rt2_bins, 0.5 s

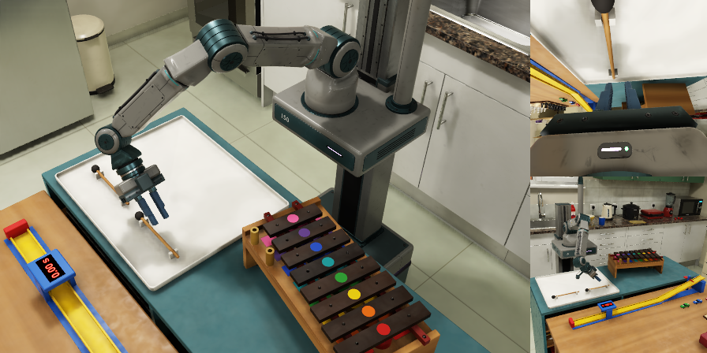R 655 -3 85, -3 67 -74, -100 -3 1, 22. Base. Camera 1128 944 1181, -48 -55 -68, -75 66 0

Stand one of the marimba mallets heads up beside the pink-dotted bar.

0 134 120 113 135 128 119 204 128 128 128
